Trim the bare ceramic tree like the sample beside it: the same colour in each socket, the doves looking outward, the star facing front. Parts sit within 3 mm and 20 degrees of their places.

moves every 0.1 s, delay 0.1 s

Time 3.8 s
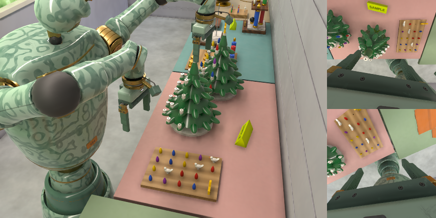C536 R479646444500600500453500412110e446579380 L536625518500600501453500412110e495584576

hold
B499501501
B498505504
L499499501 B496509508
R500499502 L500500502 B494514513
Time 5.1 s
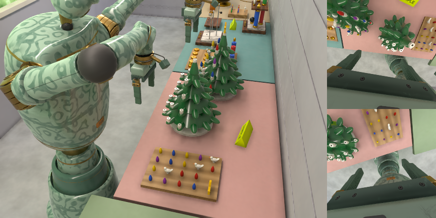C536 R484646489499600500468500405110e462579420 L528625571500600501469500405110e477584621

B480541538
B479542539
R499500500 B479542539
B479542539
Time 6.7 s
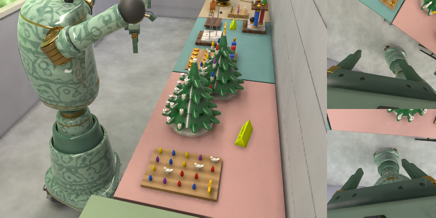C536 R467646583499600500505500400110e473579511 L478625676500600500506500400110e413584704

hold
hold
hold
hold
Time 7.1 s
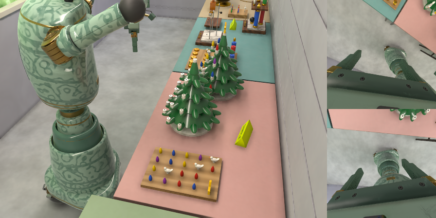C536 R467646584499600500506500400110e473579512 L478625677500600500507500400110e413584705

hold
L506500497500500498500
L515499492500501495500e511505499
L528499486500501491500e519510499
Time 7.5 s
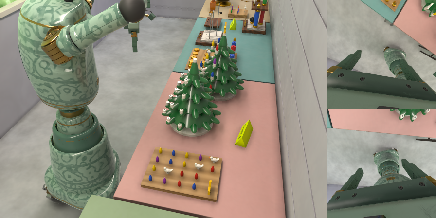C536 R467646584499600500506500400110e473579512 L481625675503600501506500400110e415584704

L539499481500501488500e525509496
L546498477500502486500e527504492
L550498474500502484500
L552497473500502483500
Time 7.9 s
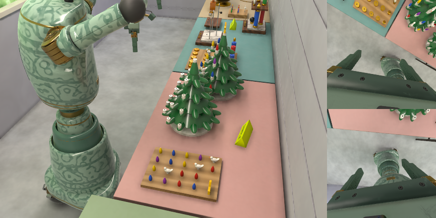C536 R467646584499600500506500400110e473579512 L500625666522597501504500400110e427586701

L552497474500502482500
L549497476500502483500
L543497478500501485500
L531497484500501489500
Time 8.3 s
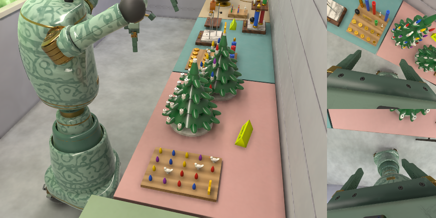C536 R467646584499600500506500400110e473579512 L522624655544590500502500400110e438586694

L518498490500501493500
L508499495500501496500
L503499498500500498500
hold
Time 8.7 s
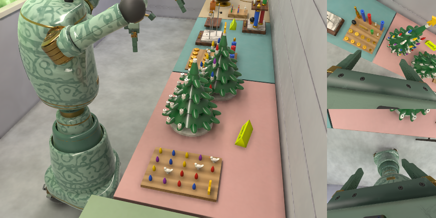C536 R467646584499600500506500400110e473579512 L527624653550587500501500400110e440587693

L500499500
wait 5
L499499500
hold
hold
R500502493
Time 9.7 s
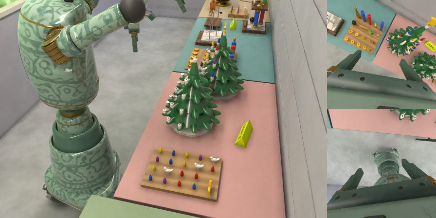C536 R467646584499600500506500400110e473579512 L527624653550587500501500400110e440587693

R501505485500500499493
R503510473500500498500 L499499499
R504515462500500497494
R504517454500499497500
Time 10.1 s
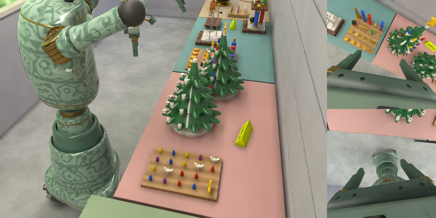C536 R469650573502600500506500400097e473581502 L527624653550587500501500400110e440587693

R505519451500499497493
R506519450500500497500
R507519450500500497494e487523451
R508519451499500497500
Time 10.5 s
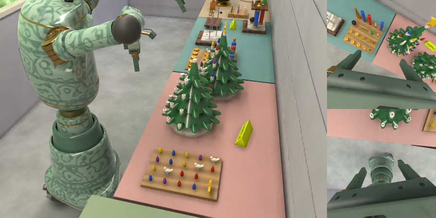C536 R471659551507600501507501400084e469589479 L527624653550587500501500400110e440587693

R509519450499500497493
R511519451500499496500
R512520451500499496494
R514520451499500497500
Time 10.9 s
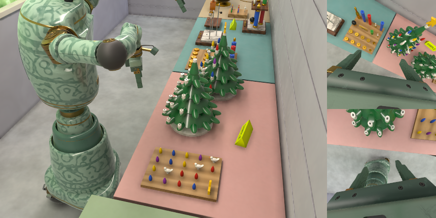C536 R476668529512599502508501400071e456601458 L527624652550587500501500400110e440586693

R515519452499500497494
R516519453500500496500
R518519453500500496493
R520519453499500497500
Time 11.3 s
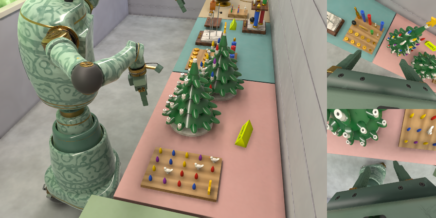C536 R483677508516599502508501400058e439611444 L527624652550587500501500400110e440586693

R522519454499500496494
R523519455500500496500
R523519455500500497493
R524519455500499496500
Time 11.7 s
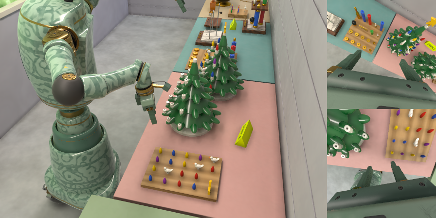C536 R492686488521598502508500400045e428615440 L527624652550587500501500400110e440586693

R526519456500499496494
R527519457500500496500
R527519457500500496493
R528519458500500497500
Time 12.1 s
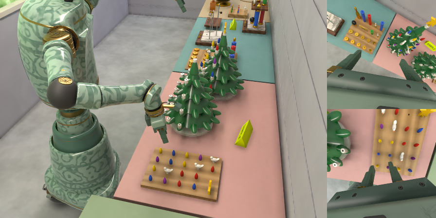C536 R503695468526597502509500400032e426617439 L527624652550587500501500400110e440586693

R528519459501500497495
R527521463501500496500
R523521469500500496500e518504507
R514518481
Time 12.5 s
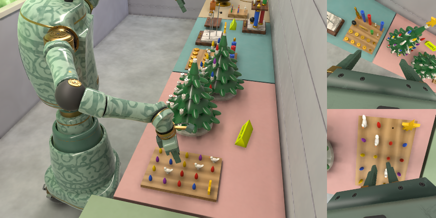C536 R514704452530595503510500400027e433620442 L527624652550587500501500400110e440586693

R507513493
R502508499
hold
R501500501
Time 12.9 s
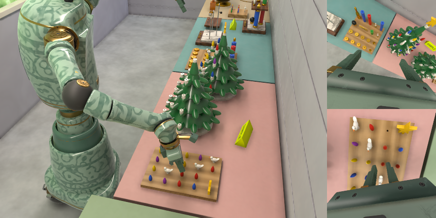C536 R516708449531595503510500400027e435621443 L527624652550587500501500400110e440586693

hold
hold
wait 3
R499504499
R499509498500500500497
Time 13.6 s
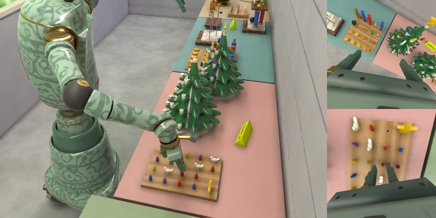C536 R516709450531595503510500400027e436621443 L527624652550587500501500400110e440586693

R499514498
R499517499
R499515499
R500510500500500500490
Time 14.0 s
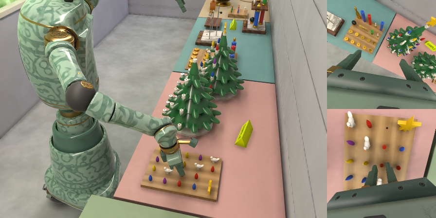C536 R516715449531595503510500400024e438624444 L527624652550587500501500400110e440587693

R500505500
R499502500
hold
hold
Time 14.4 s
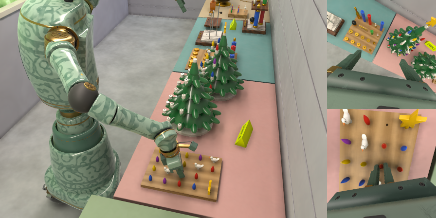C536 R516717449531595503510500400014e438624445 L527624652550587500501500400110e440586693

R500499500500500500495
hold
R500498500
R499493500
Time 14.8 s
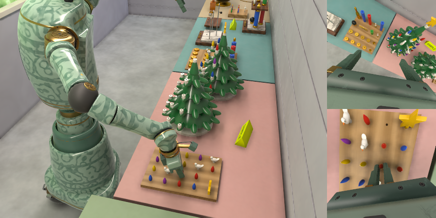C536 R516717449530595503510500400012e438624445 L527624652550587500501500400110e440587693

R499487500500499500496
R499479501500495500500
R499474503500491500500
R499474510500487500500
